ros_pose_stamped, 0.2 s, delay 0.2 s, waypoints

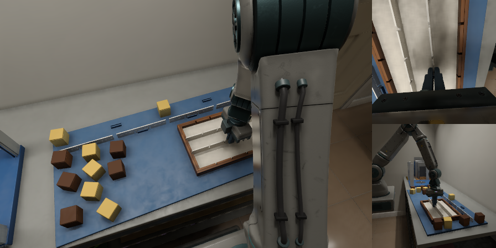R 445 -138 58, 0 0 -100, -100 -5 0, 2. Base. Camera 130 134 696, 54 -18 -82, -31 -95 1
pose: {position: {x: 0.4446, y: -0.1383, z: 0.0577}, orientation: {x: -0.723, y: 0.691, z: 0.000, w: 0.000}}
gripper: {position: 0.0023}
base: {forward: 0.0000, left: 0.0000, turn_left: 0.000}

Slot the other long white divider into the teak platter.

pose: {position: {x: 0.4455, y: -0.1383, z: 0.0495}, orientation: {x: -0.721, y: 0.693, z: -0.001, w: 0.002}}
gripper: {position: 0.0000}
